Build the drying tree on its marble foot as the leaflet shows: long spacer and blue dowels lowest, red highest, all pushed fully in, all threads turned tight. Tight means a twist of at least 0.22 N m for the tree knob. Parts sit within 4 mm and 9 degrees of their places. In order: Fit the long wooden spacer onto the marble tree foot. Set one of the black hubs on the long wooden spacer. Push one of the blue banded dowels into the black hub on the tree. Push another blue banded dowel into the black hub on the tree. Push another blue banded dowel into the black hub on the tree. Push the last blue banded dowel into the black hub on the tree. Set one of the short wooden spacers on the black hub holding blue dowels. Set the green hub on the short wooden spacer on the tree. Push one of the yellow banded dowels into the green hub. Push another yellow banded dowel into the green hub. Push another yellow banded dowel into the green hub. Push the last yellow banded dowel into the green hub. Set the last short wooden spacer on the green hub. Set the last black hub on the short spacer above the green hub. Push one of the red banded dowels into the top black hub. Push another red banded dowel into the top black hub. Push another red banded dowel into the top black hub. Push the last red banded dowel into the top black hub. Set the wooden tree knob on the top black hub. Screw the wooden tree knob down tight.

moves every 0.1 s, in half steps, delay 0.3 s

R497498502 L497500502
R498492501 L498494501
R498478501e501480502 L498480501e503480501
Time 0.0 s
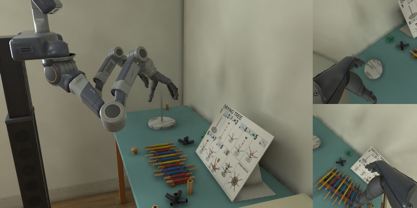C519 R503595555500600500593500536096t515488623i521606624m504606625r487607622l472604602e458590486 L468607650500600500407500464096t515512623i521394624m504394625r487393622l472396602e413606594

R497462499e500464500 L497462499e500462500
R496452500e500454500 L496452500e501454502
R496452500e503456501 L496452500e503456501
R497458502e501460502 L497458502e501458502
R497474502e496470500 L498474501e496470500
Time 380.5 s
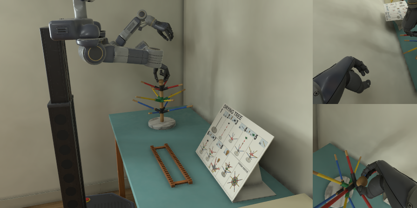C519 R503603675500600500599500513026t515525624i524566625m506566625r490542556l478541551e492554593 L517545734552582526433520571019t515470624i524436626m506436625r490460566l479461560e422561733

Ri499495498
R500500496t500506499i500497499m500498499
R500500496500496500500t500499500i500501500m500501500
R500500496500466500500t500498500i500502500m500502500e517494471
R498500497498422501500t500497500i500503500m500504500
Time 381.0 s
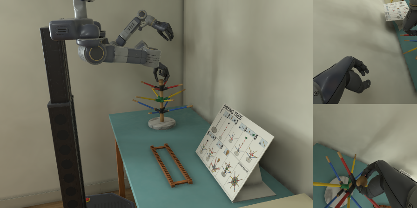C519 R503603675500600500600500500026t516525624i524567625m506566625r490543556l478541551e490554596 L517545733552581526433520571019t515470624i524436626m506436625r490460566l479461560e422561733

R498500497498398501500t499497500i500504500m500505500e538500412
R497500495501392502500t499497500i500505500m500504500r500499502l500499502
R496498498503396501500t500499500i500503500m500503500r500498506l501498505e521508419
R495496499503404501500r500499504l500499504e515496440
R496496500503410501500r500497504
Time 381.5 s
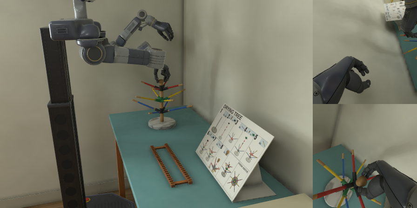C519 R503603674500600499584501554035t515521625i524571626m506571625r490543556l478541551e496554585 L517545733552582526433520571019t515470624i524436626m506436625r490460566l479461560e422561733

R496496500503414501500r500498504l500500502
R497498499503418501500
R499498498503418501500e493518516
R496498498501416502500r500501502l500500502
R497496499501414502500
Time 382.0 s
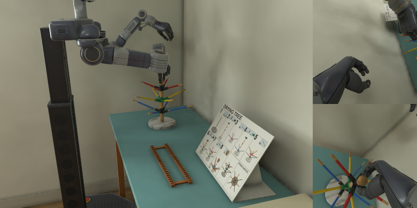C519 R503603674500600499514501599037t515521625i524573625m506573625r490539563l478540556e499556571 L517545734552581526433520571019t515470624i524436626m506436625r490460566l479461560e422561733

R497498499502412499500
R497500499502412499500l501500501
R496498498502432499500
R498496497500468500500
R499498494l500499501
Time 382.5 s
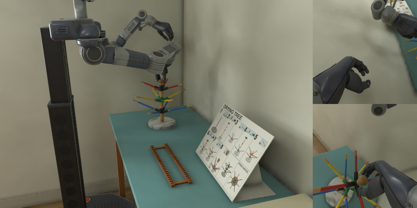C519 R503603674500600499446500584037t515521625i524573625m506573625r490540566l478540558e496558582 L517545733552582526433520571019t515470624i524436626m506436625r490460566l479461560e422561733

hold
hold
hold
Rt500505500i500495500m500496500
Rt500506500
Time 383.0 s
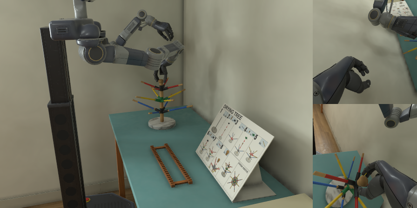C519 R503603674500600500423500564037t515521625i524573625m506573625r490540566l479539560e492556592 L517545733552581526433520571019t515470624i524436626m506436625r490460566l479461560e422561733

Rt499506500i500494500m500495500
R498498497502502499500t499505500i500494500m500495500
Rt500501500i500499500m501500500
R498500497500508500500t500507498i499497499m500498499l500500499
R498500497500538500500t501512497i499494498m500496498r500500497l501500497e518506456
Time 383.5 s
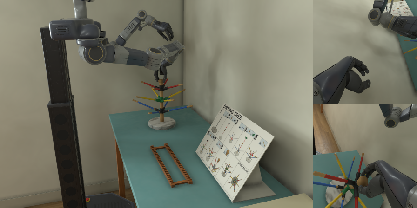C519 R503603675500600499423500564028t515525625i524568626m506569625r490540566l479539560e492556592 L517545734552582526433520571019t515470624i524436626m506436625r490460566l479461560e422561733

R498500497500568500500t502516496i499492498m500493498
R498498497500582500500t502515496m500494498r500500497l501501497
R498498497500586500500i498492498m500493498r500500497l501501497
R498498497502586499500r500500497e514488447
R498498497502584499500i498491498r500500497l500500498
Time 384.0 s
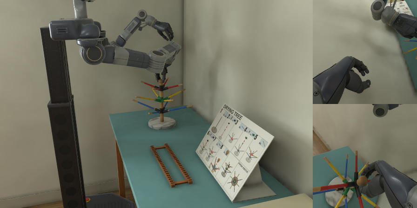C519 R503603675500600499450501587025t515527624i524567626m506568625r490540563l479539557e496557582 L517545733552582526433520571019t515470624i524436626m506436625r490460566l479461560e422561733

R498498497501580502500e505484490
R499498498501580502500r500501497l500500498
R499498498500580500500
R498498497500586500500
R498498497500592500500t503515496r499501499l500501499e489488558
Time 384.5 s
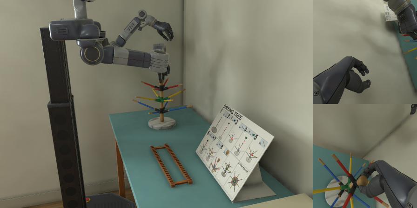C519 R503603674500600500525500597025t515527624i524568626m506568625r490540559l479540554e499555570 L517545734552582526433520571019t515470624i524436626m506436625r490460566l479461560e422561733

R499498498500596500500
R501498497500596500500e472494585
R501498497500596500500r500501499l500501499
R501498497499594498500e456498590
R498498497499564498500
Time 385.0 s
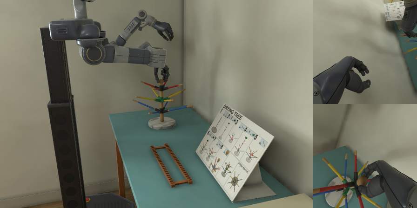C519 R502603675500600500589500546025t516527624i524567626m506567625r490541557l479541552e497552582 L517545734552582526433520571019t515470624i524436626m506436625r490460566l479461560e422561733

R500498496499526498500
R500498496
hold
Rt501513496i499493498m500496498r500501500
Rt500506499i500497499m500498499
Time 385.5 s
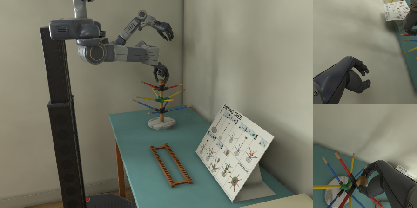C519 R502603675500600500600500492025t516527625i524567626m506567625r490542556l478542551e489552599 L517545734552582526433520571019t515470624i524436626m506436625r490460566l479461560e422561733

R500500496500496500500t500499500i500501500m500501500r500499500
R500500496501464502500t500498500i500502500m500502500r500499500
R501500497501426502500t500498500i500503500m500503500e537496433
R498500497500406500500t499497500i500504500m500504500
R497498495500400500500t499497500i500504500r500500503l500499503e532504415
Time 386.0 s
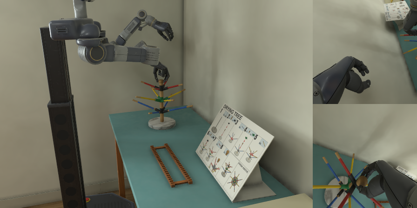C519 R503603675500600500600500496028t516525625i524568626m506568625r490542556l478542551e489552599 L517545734552581526433520571019t515470624i524436626m506436625r490460566l479461560e422561733

R496498498501400502500r500499504
R495498499501402502500r500497504l501498504e517508431
R495498499503408501500r500499506l501499504e513496448
R497498499503416501500l500500503
R499496498503420501500l500500503
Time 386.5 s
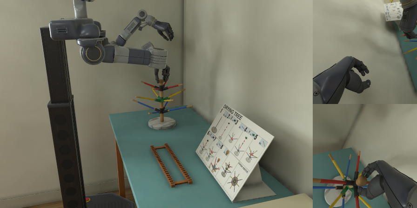C519 R503603674500600499574501568036t516521625i524573626m506572625r490541559l478541553e498553578 L517545733552582526433520571019t515470624i524436626m506436625r490460566l479461560e422561733

R497498499503420501500r500500502
R499498498501420502500
R497498499500416500500l500500501e488514538
R496498498502412499500
R496498498502412499500
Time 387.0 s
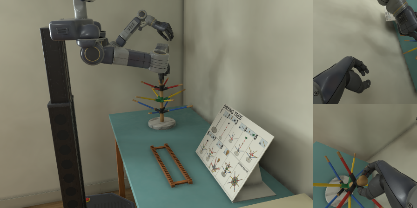C519 R503603674500600499496501600037t515520625i524573626m506572625r490540565l478539558e499556571 L517545733552582526433520571019t515470624i524436626m506436625r490460566l479461560e422561733

R496500498500418500500
R499498498500426500500
R498498497500452500500
hold
hold
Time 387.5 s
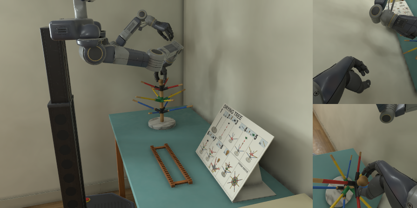C519 R503603675500600500427500568037t515520625i524573626m506572625r490540566l478539559e494556587 L517545734552582526433520571019t515470624i524436626m506436625r490460566l479461560e422561733

hold
hold
hold
Rt500506500i500494500m500496501
R499498498
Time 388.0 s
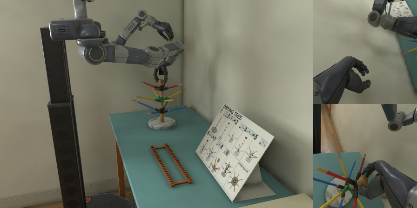C519 R503603674500600500418500557037t515520625i524573626m506572625r490540566l478539559e491554595 L517545733552581526433520571019t515470624i524436626m506436625r490460566l479461560e422561733

Rt500506500i500494500m500495500
Rt500505500i500498500
R497498495502502499500t500503499i499497499
R498500497500508500500t500509497i499494498m500495498r500500498l501500499
R500500496500534500500t501514496i499492498m500492497r500500497l501500497e521506457
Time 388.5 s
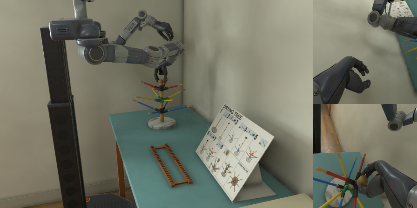C519 R503603675500600499418500557028t516525625i524569626m506569626r490540566l478539559e491554596 L517545734552582526433520571019t515470624i524436626m506436625r490460566l479461560e422561733

R500498496500560500500t501515496i499492498r500500497
R499498494502576499500r500500497l501500498
R500498496502586499500i498492498r500500497l500500498
R498498497503590501500t502513497r500500497l500500498
R498498497501586502500r500500497l500500498e514480454
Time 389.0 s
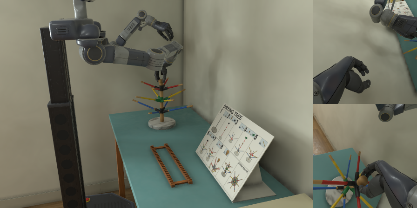C519 R503603675500600499439501579025t515527624i524568625m507568625r490540563l479540556e495556586 L517545734552582526433520571019t515470624i524436626m506436625r490460566l479461560e422561733

R498498497500582500500r500501497l500501498e509480476
R498498497500580500500e497518495
R499498498502582499500e487548513
R499498498500588500500t503513496r499501498l500501498
R501498497499594498500
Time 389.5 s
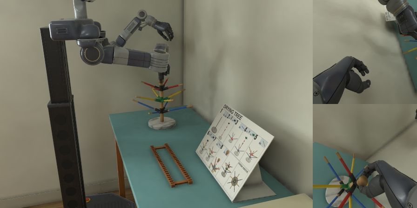C519 R503603674500600499514501599025t515527624i524568625m507568625r490540558l479540553e499555571 L517545734552582526433520571019t515470624i524436626m506436625r490460566l479461560e422561733

R501498497499596498500
R499498498499596498500r500502499
R499498498500596500500e471490583
R501498497502594499500e468478585
R500498496499566498500
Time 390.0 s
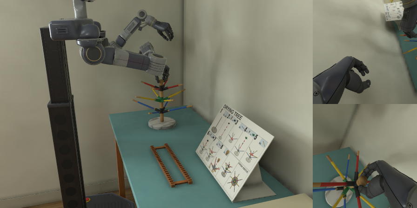C519 R503603675499600500583501555026t516526624i524567625m507567625r490541556l478541551e496561580 L517545734552582526433520571019t515470624i524436626m506436625r490460566l479461560e422561733

R498496497499528498500
hold
R500498496
R500498496500500500500t501514497i499494499m499495499
Rt500506499i500497500m500498500
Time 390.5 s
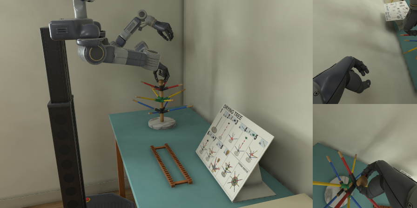C519 R503603675500600500600500501026t515526624i524567625m507566625r490543556l478541551e489558596 L517545734552582526433520571019t515470624i524436626m506436625r490460566l479461560e422561733

R501498497500498500500t499500500i500501500m500501500
R501498497500466500500t500498500i500502500m500502500
R500500496500424500500t500498500i500503500m500503500e534500433
R499500494500400500500t500497500i500504500m500504500
R497500495501392502500
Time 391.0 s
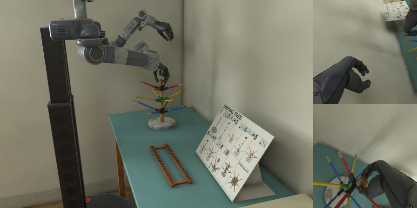C519 R503603675500600500600500505028t515524624i524567626m506567626r490543556l478541551e489558596 L517545734552581526433520571019t515470624i524436626m506436625r490460566l479461560e422561733

R496498498501396502500m500503500e520506425
R496498500501406502500i500501500r500499502l501498503e515492444
R496498500503412501500r500498506l500498505
R497498499503414501500r500498505l500499504
R499496498503416501500r500497504l500500502e497510499
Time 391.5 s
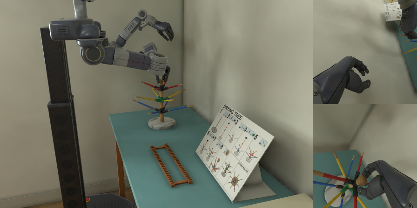C519 R503603674500600499558501582036t516521624i524572626m506572626r490543556l478541551e497559576 L518545733552582526433520571019t515470624i524436626m506436625r490460566l479461560e422561733

R499498498503416501500t499500500r500498503l501500502
R496498498501414502500r500499503
R496498498500412500500
R497498499502412499500l500500502
R499500498502414499500r500501501
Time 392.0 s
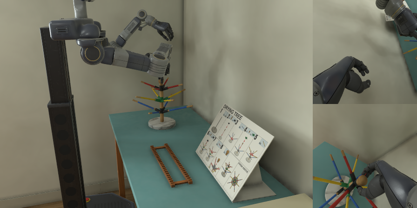C519 R503603674500600499490501600037t515521624i524572626m506573626r490539562l478540556e498560573 L517545733552581526433520571019t515470624i524436626m506436625r490460566l479461560e422561733

R496498498500436500500r500501501l500500502
R495498496500470500500r500501501
hold
Rr500500501
hold
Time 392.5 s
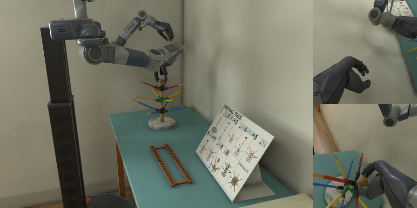C519 R503603675500600500425500566037t515521624i524572626m506573626r490540565l478539559e492557591 L517545734552582526433520571019t515470624i524436626m506436625r490460566l479461560e422561733

hold
R499498498t500505500i500494500m500494500
hold
R498498497500502500500t500505500i500494500m500494500
Rt500505500i500500499m500500499
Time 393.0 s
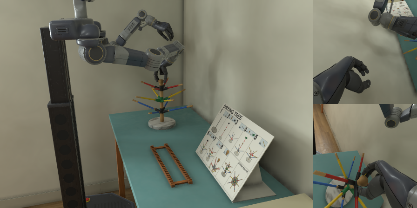C519 R503603674500600500423500563036t515521624i524572626m506573626r490540566l478539559e492557592 L517545733552581526433520571019t515470624i524436626m506436625r490460566l479461560e422561733

R500500496502502499500t500502499i499497499m500498499
R500500496502508499500t501507498i499494499m500494498r500500498l500500499e507496489
R500498496500538500500t501512497i499490498m500491497r500500497l501500497
R500498496500570500500t502513497r500500497
R500498496500586500500r500500497l501501497
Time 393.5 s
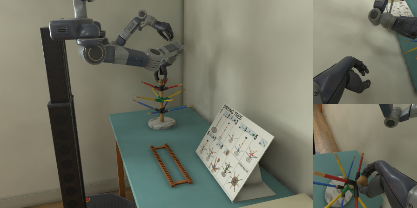C519 R503603675500600500423500564028t515526625i524569625m506569626r490540566l478539559e492557592 L517545734552582526433520571019t515470624i524436626m506436625r490460566l479461560e422561733

R500498496500590500500r500500497
R500498496502590499500r500500497l500500498
R500498496502586499500r500500497l500500498
R500498496500584500500
R500498496500584500500r500501497l500501498
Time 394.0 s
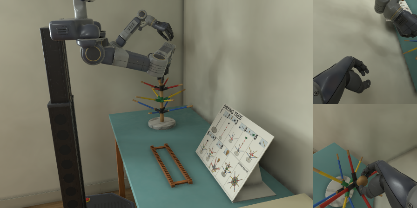C519 R503603675500600499473501596025t515527624i525567626m507567625r490540562l479540556e497561575 L517545733552582526433520571019t515470624i524436626m506436625r490460566l479461560e422561733

R498498497500584500500
R498498497500590500500
R498498497499594498500m499493498r499501499l500501498e488486561
R501498497499596498500
R501498497500596500500
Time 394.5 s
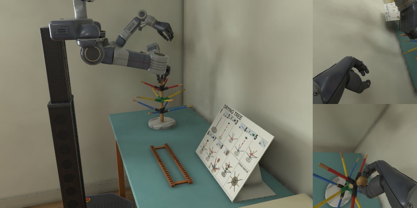C519 R503603675499600499550501587025t515527624i525567626m507567625r490541558l479541553e498558573 L517545734552582526433520571019t515470624i524436626m506436625r490460566l479461560e422561733

R500498496502596499500t501514497i498492498m500495499r500502499e464494587
R498498497499586498500
R498498497499552498500
hold
R500498496500502500500
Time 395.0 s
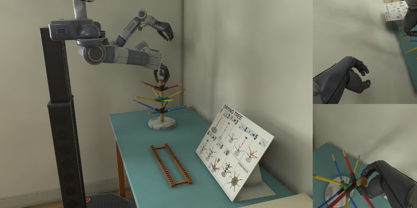C519 R503603675500600500600500508025t515526624i524566625m506565625r490542556l478542551e492556592 L517545734552581526433520571019t515470624i524436626m506436625r490460566l479461560e422561733

hold
hold
R500500496t501510498i499495499m500497499
R500500496500492500500t500503500i500499500m500499500
R501500497500454500500t500499500i500501500m500501500
R501500497500412500500t500498500i500502500m500503500e539502422
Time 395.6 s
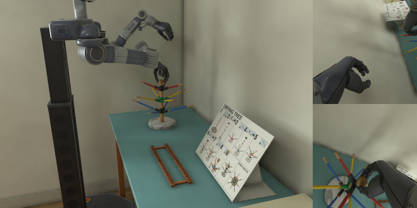C519 R503603675500600500600500492025t515526625i524566625m506566625r490543556l478542551e488556599 L517545733552581526433520571019t515470624i524436626m506436625r490460566l479461560e422561733

R498500497500394500500t500497500i500504500m500504500
R497500495501392502500t499497500i500505500m500505500e532502410
R496500498501398502500i500504500m500505500r500499502l500499501
R496496500503406501500m500503500r500498506l501498505e515498440
R495496499503412501500t500500499r500499505l500498504
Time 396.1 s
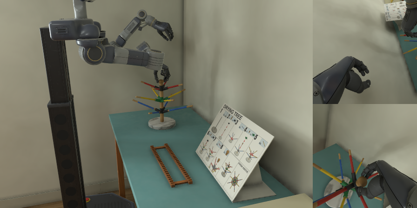C519 R503603674500600499590500544031t515522625i524568626m506568626r490543556l478542551e495556585 L517545733552582526433520571019t515470624i524436626m506436625r490460566l479461560e422561733

R497496499503416501500r500497504l501499506
R497498499503418501500i499500500r500498504l500499504e498514492
R499498498503418501500l501499504
R499498498501418502500l500500502
R496498498500414500500r500501501
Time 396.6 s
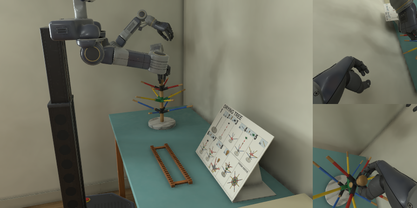C519 R503603674500600499524501597037t515520624i524572626m506573626r490541561l478540556e499557571 L517545734552581526433520571019t515470624i524436626m506436625r490460566l479461560e422561733

R496498498500410500500r500501501
R497498499502414499500r500501501
R496498498502446499500
R498498497500480500500
hold
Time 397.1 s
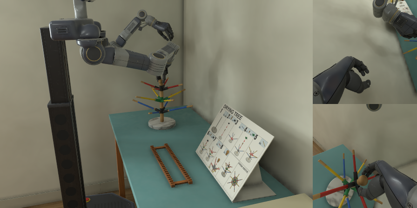C519 R503603674500600499448501585037t515520624i523572626m506573626r490540565l478539559e496559582 L517545733552582526433520571019t515470624i524436626m506436625r490460566l479461560e422561733

hold
hold
hold
Rt500504501i500494500m500494500
R496498498
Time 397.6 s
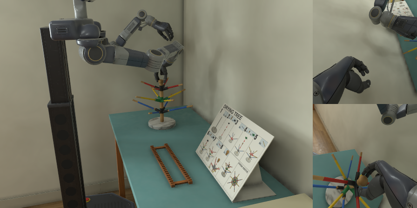C519 R503603674500600500428500570037t515520624i523572626m506573626r490540566l478539560e493557589 L517545733552581526433520571019t515470624i524436626m506436625r490460566l479461560e422561733

R496498498502502499500t500505500i500494500m500494500
Rt500506500i500500499m500499500
R500498496500502500500t500502499i500498499m500499499
R500498496500508500500t501506499i500495499m500496499e505492492
R498500497500540500500t501510497i499491498m500492497r500500497l501500497
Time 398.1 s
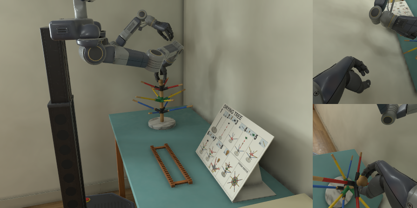C519 R503603675500600500429500570029t515524625i524568626m506568626r490540566l478539560e493557589 L517545734552582526433520571019t515470624i524436626m506436625r490460566l479461560e422561733

R500500496499576498500t501514496i499490498m500491497
R499498494500590500500t502514496r500500497
R500498496502588499500r500500497l501500498
R500498496502584499500l501500498
R498498497500582500500r500500497l500500498
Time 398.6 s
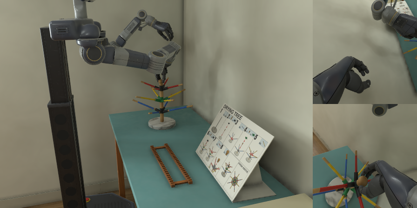C519 R503603675500600499453501588025t514526624i524567625m506567625r490540563l479539557e496559580 L517545734552582526433520571019t515470624i524436626m506436625r490460566l479461560e422561733

R498498497500582500500r500500497l500500498
R498498497500584500500
R498498497499584498500r500501498l500501498
R498498497499588498500
R498498497500594500500t504512498i498492498m500493498r499501498l500501498e483490569
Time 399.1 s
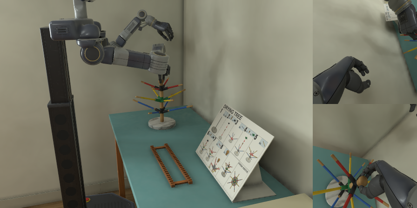C519 R503603675500600500529501596025t514526624i525566626m506567625r490540559l479539554e499557571 L517545734552582526433520571019t515470624i524436626m506436625r490460566l479461560e422561733

R500498496500598500500t505510498i498493498m500494498r499501499
R498498497500596500500t506512498m499493498l500501499e467492588
R498498497499596498500t507515497i498492498r500502499
R496498500499586498500
R495500503500552500500t510515496i498492498m500499499
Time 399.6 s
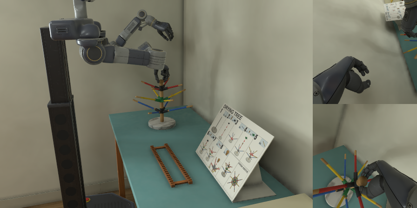C519 R503603675500600500591500542025t512526624i525566625m507566625r490541557l478541552e495554585 L517545734552582526433520571019t515470624i524436626m506436625r490460566l479461560e422561733

hold
hold
R500500500
Rt512514496i498491497m500498499
hold
